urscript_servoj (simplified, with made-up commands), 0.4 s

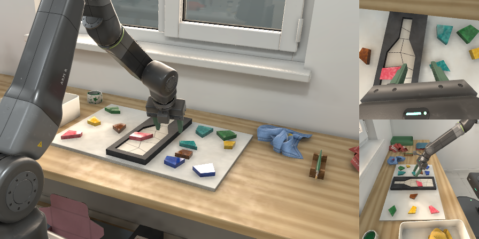R joints -2 43 85 17 24 -27, 667 -14 72, 47 13 -87, 27 -96 0, 61. Torso joints 378. Base. Camera -330 -565 605, 81 42 -41, 47 -88 3
servoj([-0.0371, 0.7586, 1.4838, 0.2915, 0.4116, -0.4773])
rq_move(113)
set_torso([0.378])
set_base([0.000, 0.000, 0.0000])

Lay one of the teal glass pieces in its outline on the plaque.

servoj([0.1407, 0.8413, 1.2983, 0.6185, 0.6894, -1.1998])
